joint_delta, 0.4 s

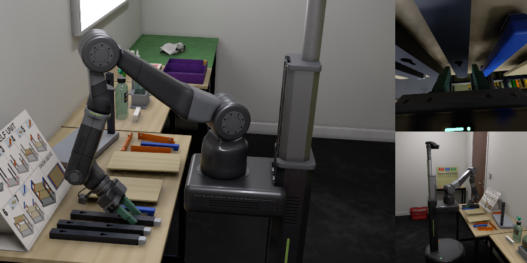R joints -23 66 94 19 63 9, 323 114 802, -71 2 -71, -3 -100 0, 42. Torso joints 525. Base. Camera 36 1530 1669, 7 -92 -37, -100 -8 3

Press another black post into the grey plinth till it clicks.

R499505498501498500460 B500500500
